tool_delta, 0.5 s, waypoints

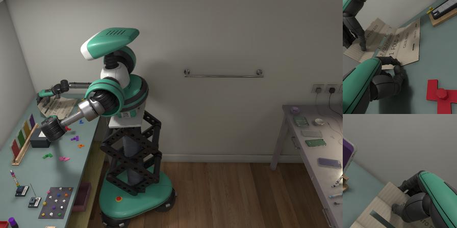R -872 1229 1677, -42 91 -4, -90 -42 -9, 6, tips 16 35 124, 23 63 128, 3 49 123, -10 48 120, -27 57 111. L -766 1330 1567, -8 96 25, 31 26 -91, 0, tips 33 -78 94, 28 -110 121, 5 -40 64, -10 -37 59, -22 -37 54. Base. Camera 1322, 0 61 79, 100 0 0

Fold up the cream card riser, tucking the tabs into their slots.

R494496550460499500494t501515495i499495499m501493495r500493496l500499499 L497506511495500500500t500500501i497515504m500500500r500500500l500501501 B500500500
